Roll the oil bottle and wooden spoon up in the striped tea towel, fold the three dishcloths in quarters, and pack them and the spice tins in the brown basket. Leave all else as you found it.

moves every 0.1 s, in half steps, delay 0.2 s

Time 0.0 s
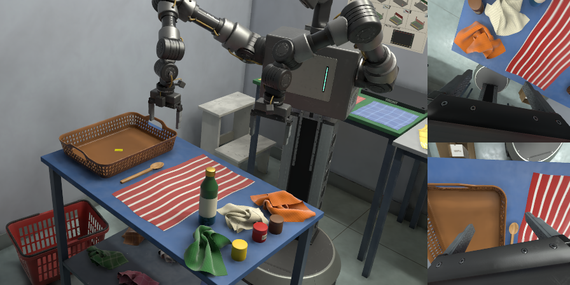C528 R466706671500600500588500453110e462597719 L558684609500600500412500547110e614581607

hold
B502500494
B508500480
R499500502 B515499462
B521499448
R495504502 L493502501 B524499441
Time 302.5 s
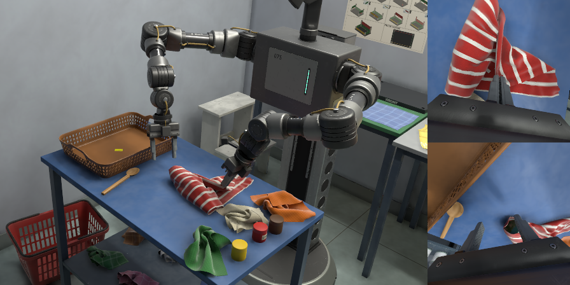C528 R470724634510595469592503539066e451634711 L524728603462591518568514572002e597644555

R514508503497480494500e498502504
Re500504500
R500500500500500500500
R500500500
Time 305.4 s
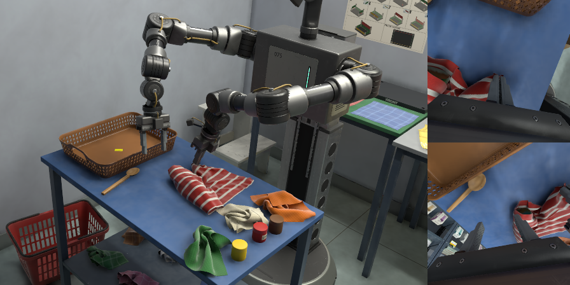C528 R461710622508596474582509557066e455622699 L498734649470595513559507581002e555649596

L502498501
hold
L500500500500500500532
hold
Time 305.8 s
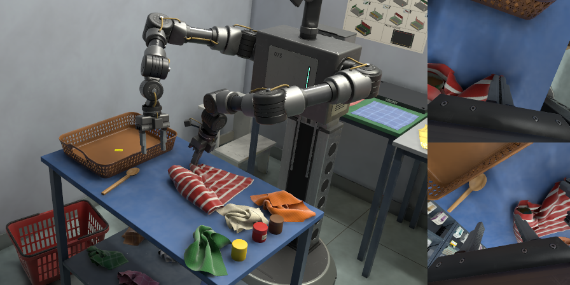C528 R461710622508596474582509557066e455622699 L496736651471595513558507581002e554650598

hold
hold
hold
hold
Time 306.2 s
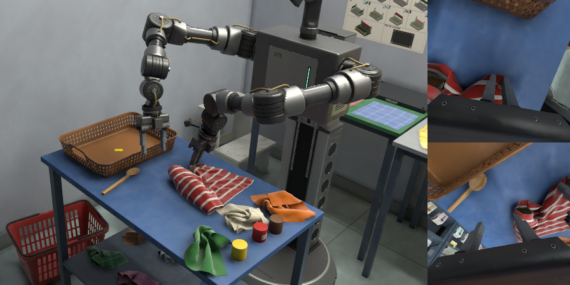C528 R461710622508596474582509557066e455622699 L496736651471595513558507581022e554650598

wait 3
L503492499
L504484497
L506470492
L513456489
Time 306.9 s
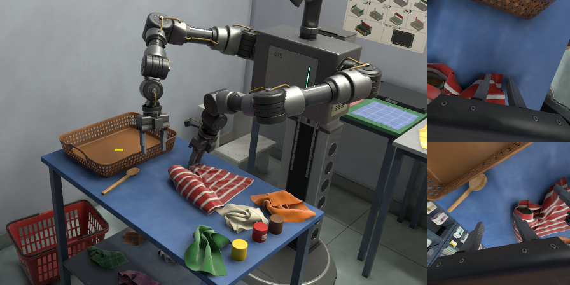C528 R461710622508596474582509557066e455622699 L496735651471595513558507581034e554650598

L522442480
L531434471
L540446463
Re500500500 L545460458e531466451
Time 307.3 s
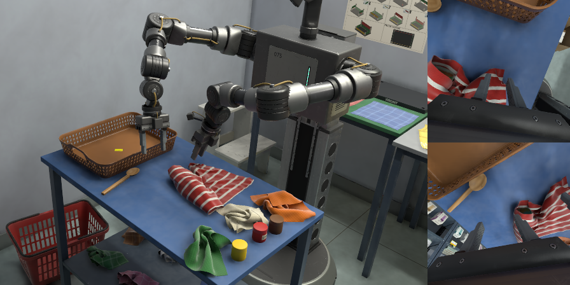C528 R461710622508596474582509557066e455622699 L499726649471595513558507581034e556644594

L530478470
L511492488
L503500499
hold
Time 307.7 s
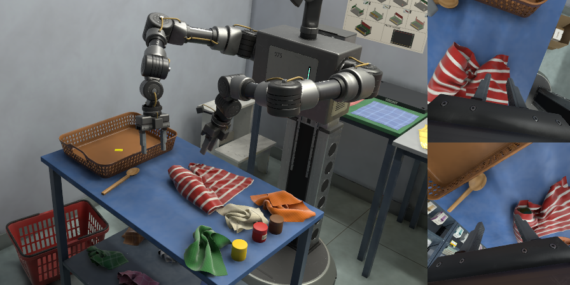C528 R461710622508596474582509557066e455622699 L507717641470595513557507582034e562637584

R503500499500502500470 L503502499500500500494
R516500495507512499500 L517500493499502497500
R533502493512524499500 L535498485498502492500
R542502489513530500500 L544496481499504490500
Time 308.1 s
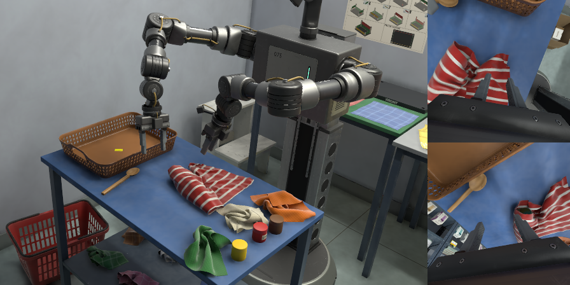C528 R461710622508596474582509556066e455622699 L507717641471595513558507581034e562637584

R543504491515530501500 L543496482499504490500
R543504491516530500500 L543498482498502492500
R543504491516532500500 L543498482498502492500
R543502491516532500500 L543496482497504489500
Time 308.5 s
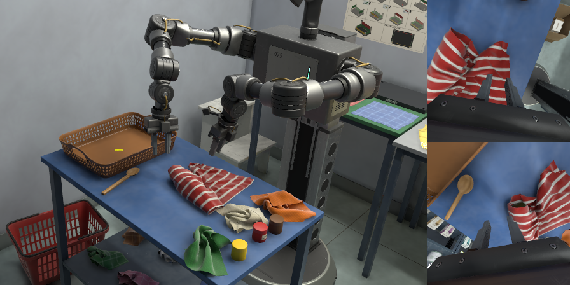C528 R469711620503598482592504540036e459621690 L516717637477597512560504580028e565635581

R543502491514530499500 L543496482497504489500e513476489
R543502491514530499500 L543496482499504490500e515466490
R544502494513530500500e537492452 L543496482499504490500e516470488
R540506492509530500500e532484461 L539498482496504491500
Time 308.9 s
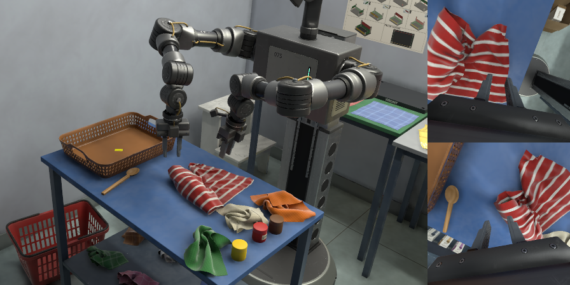C528 R478712618501600493599500517036e464622679 L525716634484598510562502579028e568632577

R536514492504530500500e521498473 L539504482495504493500
R532514492500530500500 L535502482494504494500
R532516495500530500500 L534502484495504493500
R532514495500530500500 L534502484495504493500e507478499
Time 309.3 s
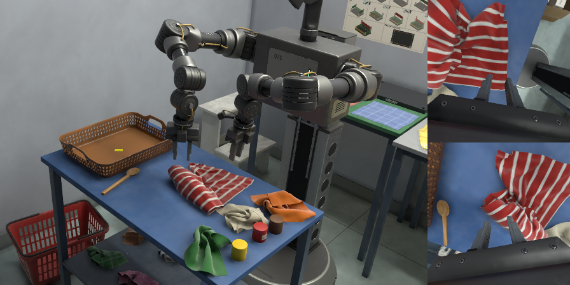C528 R487713617500600500600500494036e471621671 L534716630490599508564500577028e571628575

R533514493501530498500 L534502484495504493500e505466503
R533514493500530500500 L536502483495504493500e506472501
R533514493500530500500 L535502485494502494500e506486497
R534516496500530500500 L536502483494502494500
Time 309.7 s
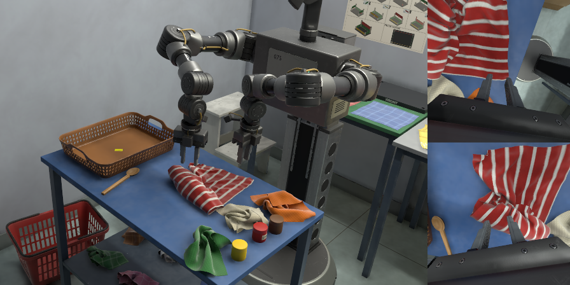C528 R493716615500600501596500471036e473625668 L541716626495600504567500575028e572624574

R531516494500528500500 L534500484495504493500
R521530495500518500500 L525500486
R508546498 L515500492
R501556498 L512502495
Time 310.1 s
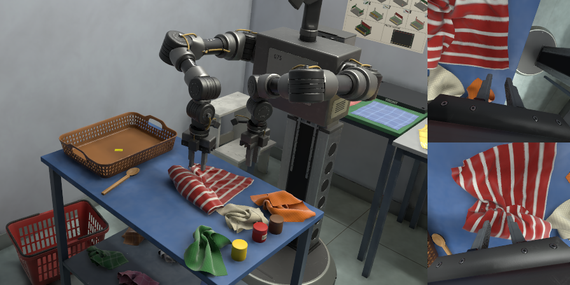C528 R501720614500600500587500451036e475629664 L549717622499600500568500573028e574621573

R500556500 L509500496
R500536500 L506500497
hold
hold
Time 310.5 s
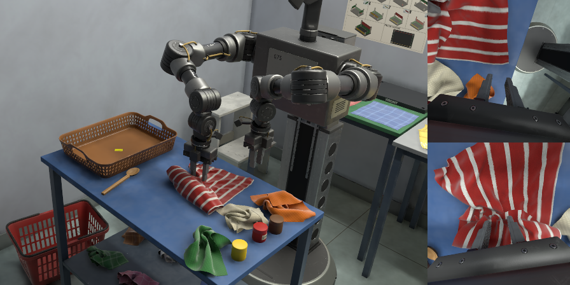C528 R502731613500600501586500448036e476637662 L552717621500600500569500573028e576621572

hold
hold
hold
R500500500500502500490
R500500500500502500490
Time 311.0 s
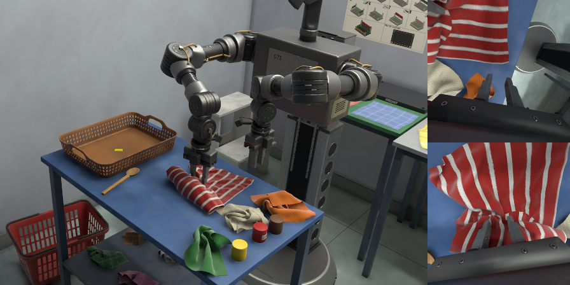C528 R502732613500600501586500448036e476638662 L552717621500600500568500573028e576621572

R500500500500500500490
hold
hold
hold
R500500500500500500490
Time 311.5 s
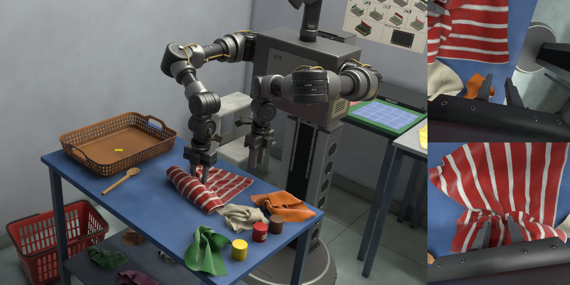C528 R502732613500600501585500448036e476638662 L552717621500600500568500573028e576621572

R500500500500500500490e501492498
R500500500500500500490
R500500500500500500492
R501502503500500500492
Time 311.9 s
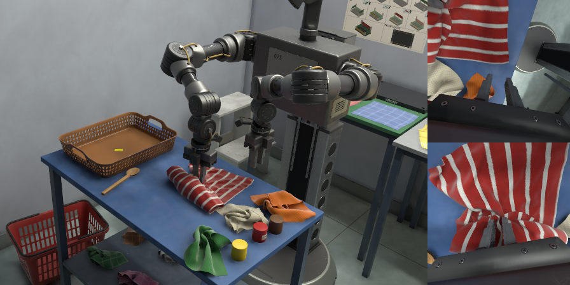C528 R502732613500600501585500448015e476638662 L552717621500600500568500573028e576621572

hold
hold
hold
hold
hold
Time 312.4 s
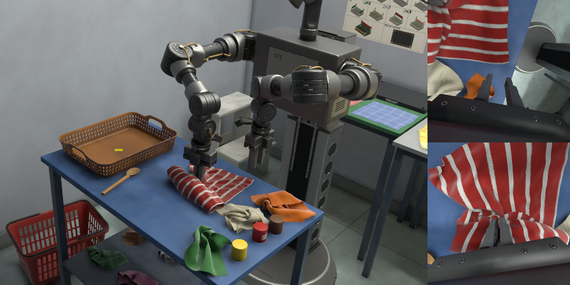C528 R502732614500600501585500448007e476637662 L552717621500600500569500573028e576621572

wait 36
R505492496
R508484493
R511482492
R512482495498500499500
R510482494
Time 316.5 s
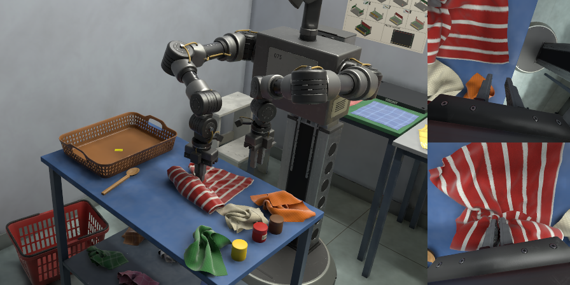C528 R503730613500600500585500448007e477636662 L552717621500600500568500573028e576621572

R508482493
R506476494
R500468496
R496466498
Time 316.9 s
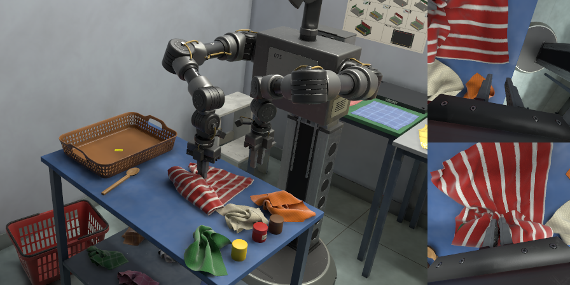C528 R505726611501600500585499448007e477634661 L552717621500600500568500573028e576621572

R494464499500500500495
R489462494
R485460490
R483460489e505466503
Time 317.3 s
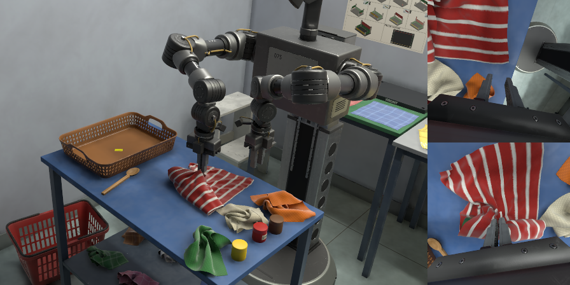C528 R504719611500600500585499448005e477630662 L552717621500600500568500573028e576621572

R482462488e511456501
R476466485497500505500e510458503
R471472482494500508500e503470506
R467476480491500509500e501478507
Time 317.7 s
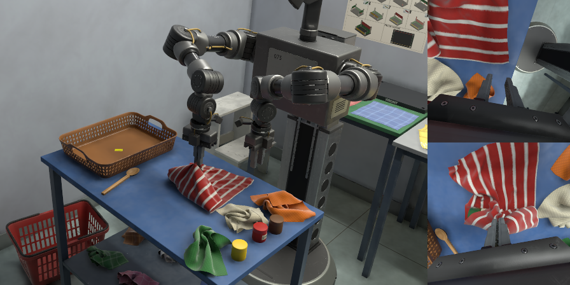C528 R500710608500600499585500448003e478622662 L552717621500600500569500573028e576621572

R467478480492500507500e498482508
R469482481492500507500
R469488481494500506500
R471492482494500506500
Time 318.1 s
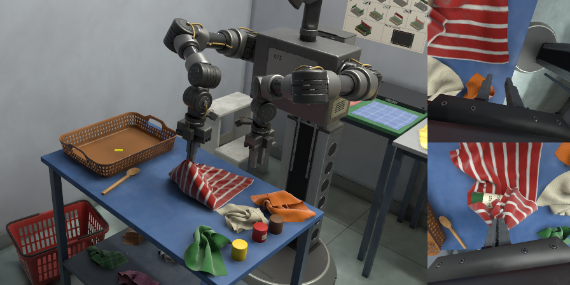C528 R493705604494600494585501448003e479617663 L552717621500600500568500573028e576621572

R473492483495500504500
R482494491496500503500
hold
hold
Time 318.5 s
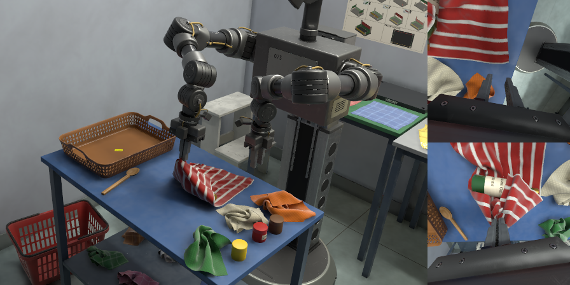C528 R487704600491599490585503448003e479616664 L552717621500600500568500573028e576621572

hold
hold
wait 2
R480506487495500504500
R460512474493498510500
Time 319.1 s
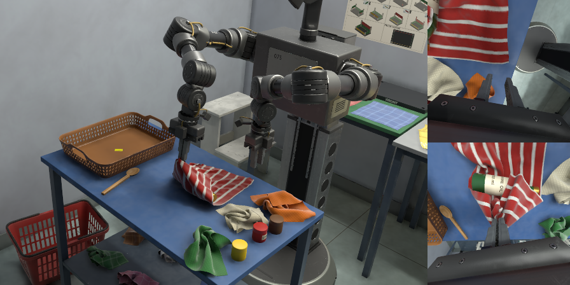C528 R487704600491599489585503448003e479616664 L552717621500600500569500573028e576621572

R451516469490498510500
R451518469490500510500
R453524470490500510500
R456534472488500509500e499524493
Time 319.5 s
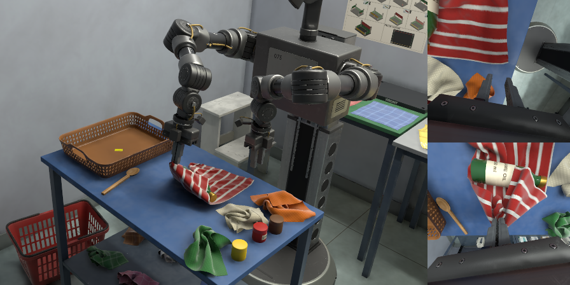C528 R480706596486598485585504448003e479618663 L552717621500600500568500573028e576621572

R458538473488500509500
R458540473488500509500
R462544477490500510500
R469548481490500510500e491552500
